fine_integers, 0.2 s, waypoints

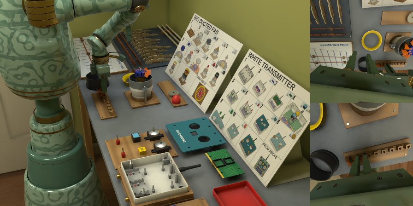R 233 -18 52, 0 -1 -100, -1 -100 1, 10. L 392 151 195, 0 -1 -100, -24 -97 1, 28. Base. Camera 1 -1579 859, 24 84 -49, 95 -29 -3
23262,-1796,5249,31320,-108,-55,1031,39185,15056,19538,31125,-3738,74,2848,0,0,0

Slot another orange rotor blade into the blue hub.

23267,-1823,4564,31321,-112,-58,1031,39193,15030,19542,31124,-3739,73,2848,4,6,0
